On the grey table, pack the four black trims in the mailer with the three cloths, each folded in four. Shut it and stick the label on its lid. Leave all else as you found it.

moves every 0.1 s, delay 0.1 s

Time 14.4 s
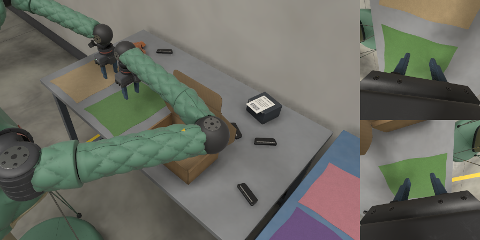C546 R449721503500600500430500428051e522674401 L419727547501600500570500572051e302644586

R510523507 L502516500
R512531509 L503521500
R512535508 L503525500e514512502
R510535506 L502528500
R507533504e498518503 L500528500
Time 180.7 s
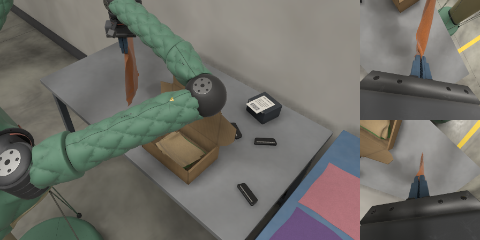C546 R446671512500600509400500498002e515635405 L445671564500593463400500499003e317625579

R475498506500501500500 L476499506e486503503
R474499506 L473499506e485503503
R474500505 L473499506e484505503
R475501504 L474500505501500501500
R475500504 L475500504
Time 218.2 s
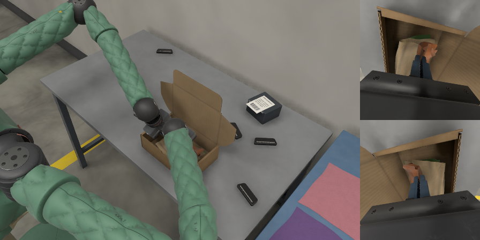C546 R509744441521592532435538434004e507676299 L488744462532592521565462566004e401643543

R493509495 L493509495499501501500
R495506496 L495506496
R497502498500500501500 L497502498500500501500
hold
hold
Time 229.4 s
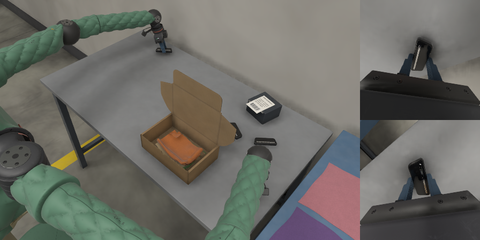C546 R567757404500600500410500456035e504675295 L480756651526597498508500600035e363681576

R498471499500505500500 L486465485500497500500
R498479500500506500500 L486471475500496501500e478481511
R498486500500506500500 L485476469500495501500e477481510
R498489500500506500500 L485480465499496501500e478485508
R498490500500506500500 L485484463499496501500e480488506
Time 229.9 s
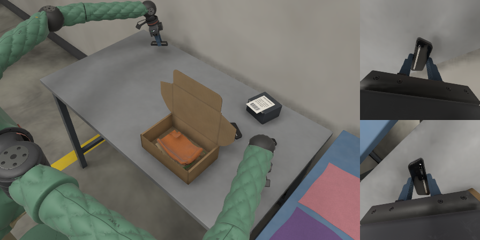C546 R566745403500600500407500465035e503673294 L473740639525597501500499600035e343668584

R497491500500505500500 L485486462499496501500e481489504
R497492499500505500500 L486487462499497500500e484489503
R497493499500505500500e504498506 L487488463499497500500
R498493500500504500500e505496507 L487489461499497501500
R498494501500504500500e505498507 L487490461500497501500
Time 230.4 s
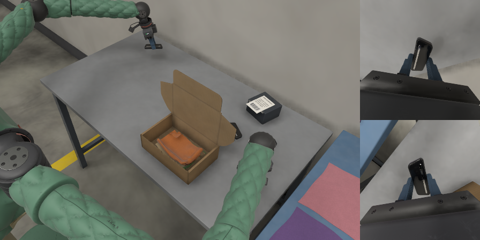C546 R566741403500600500403500474035e503673293 L466734618524597502493500600035e329658586

R497496500500504500500e504501506 L488492461500497501500
R497494500500504499500e504500506 L488492460499497501500
R497494500500505499500e504500506 L489492460499497501500
R497494500500505500500e504500506 L489493460499497501500
R497494500500505500500e504500506 L490493460499497501500
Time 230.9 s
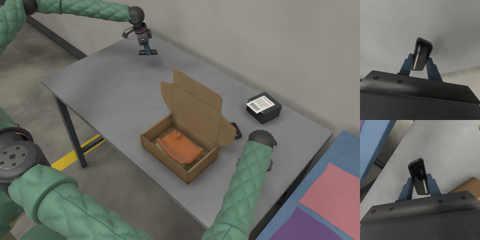C546 R565739403500600500402500482035e502673293 L460730597522597503487499599035e322653587

R496494500500505500500e504500506 L490493459500496500500
R496494500500505500500e504500506 L491495459500496501500
R496494500500505500500e503500506 L493495459499496501500
R497494500500506500500e503499506 L494495459499495501500
R497494501500507500500 L494496460499494502500e512500498
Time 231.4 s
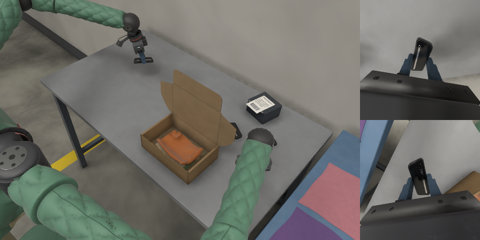C546 R564737403500600500400500491035e502673292 L456728576521598504481500598035e321648586

R496493501500507500500 L494496459499494502500e516500497
R495494501500507500500 L495497459499494502500e518496496
R496494500500507500500 L496495460499494502500
R496494500500506500500 L496496459499494502500
R496494500500506500500 L497497459499494501500
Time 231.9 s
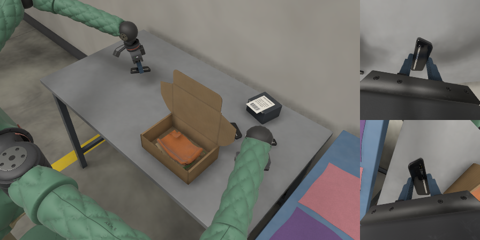C546 R562735404500600500400500505035e502673292 L454726551516599506468500595035e327644584

R496494501500507500500 L498497458499494501500e523494494
R496495501500507500500 L498497459499495502500e525493493
R496495501500506500500 L499497459499495502500e527494492
R495495501500506500500 L501497458499494502500
R495494501500507500500 L502497459499494501500
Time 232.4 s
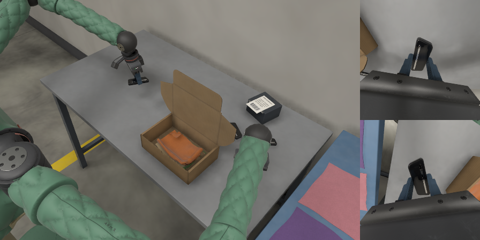C546 R561733404500600500401500517035e501673292 L454725531513599506459500591035e336640581

R495495501500507500500 L503497460499494501500
R495495501500506500500 L504497459499494502500e535496487
R495495501500506500500 L506498459499494502500e538495484
R495495501500507500500 L509498460499494502500e538497484
R495495501500508500500 L511498461499494501500e538499483
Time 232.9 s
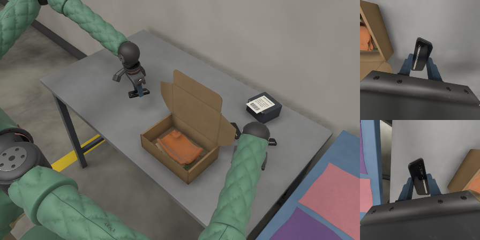C546 R559731405500600500404500529035e501673291 L457724508509599506448500586035e352636575

R495495502500507500500 L512498462499493501500e538499481
R494495502500507500500 L515498464499494502500
R494494502500508499500 L519498464498494503500
R494495502500507500500 L520500466497495503500
R494496503500507500500 L522501466497496503500e539510477
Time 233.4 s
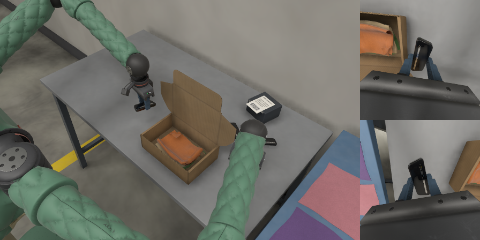C546 R557730406500600500410500544035e501673291 L467724485503600504438499578035e375636563

R495496503500507500500 L523501467497497502500e537511477
R495495503500506500500 L523502467496497502500e536512476
R494495504500506500500 L523504468496497503500
R493495504500507500500 L524505468497497503500
R493495504500508500500e503497506 L524508469496496503500
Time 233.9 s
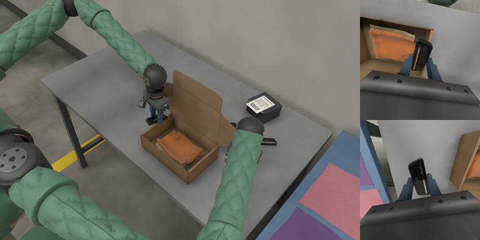C546 R554728407500600500416500555035e502673292 L481727467497600498433500574035e393641550

R492495505500509500500e504497507 L522512471495495504500
R490495506500510500500e504498507 L515523480495497504500
R490496506500509500500e504499506 L508531491496498504500
R492496505500506500500 L503528498497499503500
R494497503500504500500 L500521499498500501500
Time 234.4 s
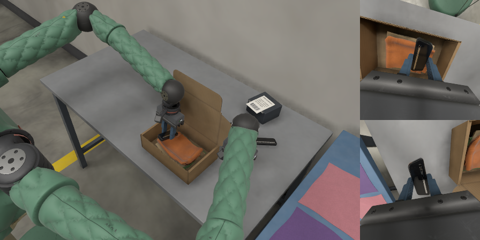C546 R551727410500600500427500568035e502672293 L490739457489599489428499570035e404653543

L499510500499500500500
L498502500
hold
hold
L499500500
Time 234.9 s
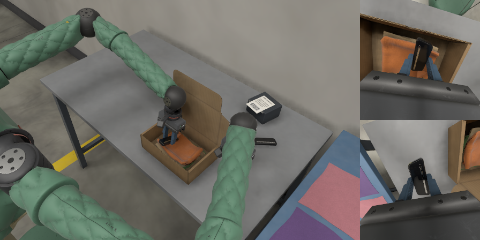C546 R550727410500600500429500570035e502672293 L490743456488599488429500570035e404656543

L499503500
L498505500e505508496
L497507500e505508496
L497507501e505509496
L498506502e504509497
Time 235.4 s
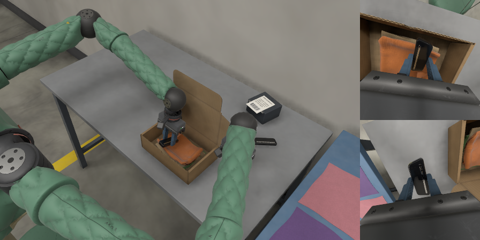C546 R550727410500600500429500570035e502671293 L490747456488599488429500570035e404657543

L499504505e503507498
L500501507501500499500
L501499509
L501498509501500499500
L501498507501500499500
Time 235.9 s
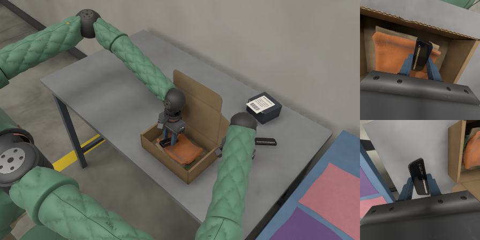C546 R550727410500600500429500570035e502671293 L491749460489599489429500570035e403657544

L501498505
hold
hold
hold
L499499501502500498500
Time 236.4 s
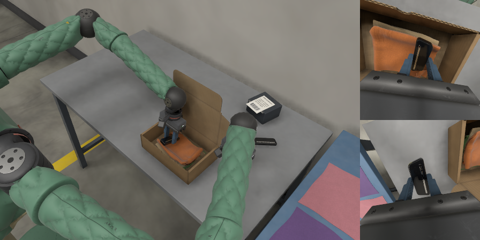C546 R550727410500600500429500570035e502671293 L491748462490599490429500570035e403657545

L498499503503500496500
L498499504504501495500
L498498504505501494500
L498498505506500494500
L498498505507500494500
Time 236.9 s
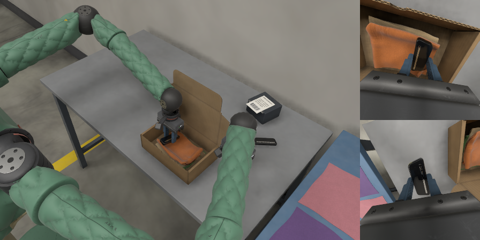C546 R550727410500600500429500570035e502671293 L491749464499600498429500570035e402652545

L499498505506500494500e503490494
L498497505506500493500
L498497506506500493500
L500497507506500494500
L501499507506500495500
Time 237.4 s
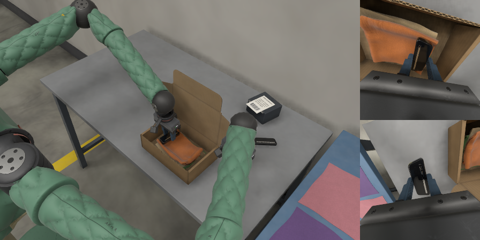C546 R550727410500600500429500570035e502671293 L491748467511599510429501571035e401645544

L502500507505500495500
L502500506504500496500
L501499504
L499498502501500499500
hold
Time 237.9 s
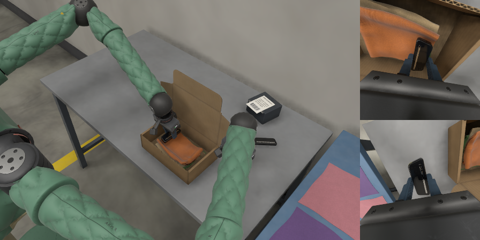C546 R550727410500600500429500570035e502671293 L493749470516597516429500570035e401643543

hold
hold
L499500500
L499502499
L499503499
L499503500501500499500
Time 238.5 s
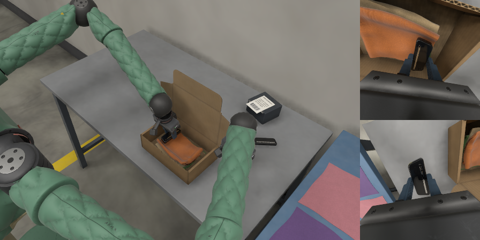C546 R550727410500600500429500570035e502671293 L493750470516597516429500571035e402643543

L498504500e506503494
L498504499501499499500e507506494
L499504499e506508496
L499504500
L498503500
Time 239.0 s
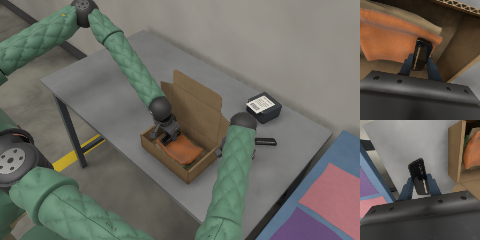C546 R550727410500600500429500570035e502671293 L493753470517597518428500570035e403644541

L498502500501500499500
hold
hold
L499499500500500500510
L499499500500500500509
hold
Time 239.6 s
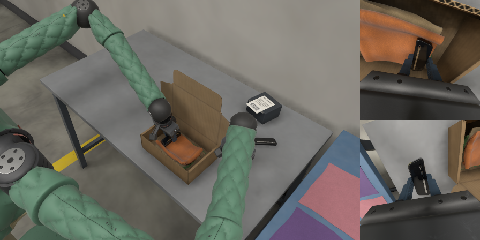C546 R550727410500600500429500570035e502671293 L493754470518597519428500570035e403644541

hold
hold
hold
hold
hold
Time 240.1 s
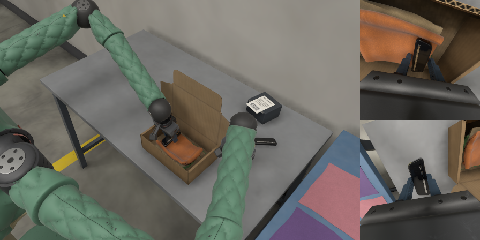C546 R550727410500600500429500570035e502671293 L493754470518597519428500570044e403644541

R498498501 L497490499
R497498502 L495480497
R494497504 L493470494e497488499
R490497507 L491464493499501500500e496483498
R486498512500500499500 L487462496499503502500
